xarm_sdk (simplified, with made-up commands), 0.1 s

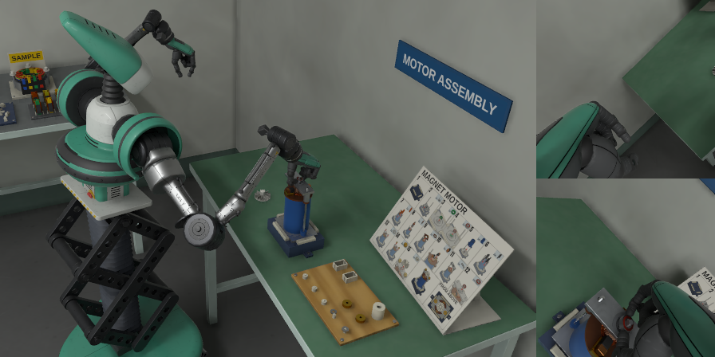R 392 -476 214, -2 2 -100, 100 0 -2, 12, tips 17 28 106, 18 64 107, 6 45 63, -10 43 56, -22 42 51. L 410 183 338, -1 0 -100, -91 42 1, 8, tips 15 -31 124, 15 -63 126, 7 -44 74, -10 -40 66, -22 -39 59. Base. Camera -631 -1512 1161, 55 64 -54, 77 -64 3
right.set_servo_cartesian([391.9, -476.5, 214.2, -179.1, -1.0, 90.1])
right.set_gripper_position(105)
right.move_thumb(17.0, 28.0, 106.1)
right.move_index(17.8, 64.5, 107.3)
right.move_middle(6.1, 45.1, 62.5)
right.move_ring(-9.9, 43.2, 55.9)
right.move_little(-22.0, 41.6, 50.7)
left.set_servo_cartesian([410.1, 183.4, 338.4, 179.5, -0.1, -114.5])
left.set_gripper_position(67)
left.move_thumb(15.4, -31.0, 124.1)
left.move_index(15.3, -63.3, 125.5)
left.move_middle(6.7, -43.9, 74.3)
left.move_ring(-9.7, -40.3, 66.2)
left.move_little(-21.6, -39.2, 59.3)
base.move(0.0, 0.0, 0.0)

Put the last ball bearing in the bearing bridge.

right.set_servo_cartesian([392.1, -476.5, 213.9, -179.1, -1.0, 90.1])
right.set_gripper_position(107)
right.move_thumb(16.8, 27.9, 106.1)
right.move_index(16.9, 65.6, 107.3)
right.move_middle(6.1, 44.3, 63.1)
right.move_ring(-10.1, 43.4, 55.8)
right.move_little(-21.7, 41.6, 50.6)
left.set_servo_cartesian([410.3, 183.1, 338.3, 179.5, -0.1, -114.5])
left.set_gripper_position(65)
left.move_thumb(15.4, -31.3, 124.2)
left.move_index(14.8, -62.4, 125.0)
left.move_ring(-9.6, -40.3, 66.1)
left.move_little(-21.2, -38.9, 58.7)
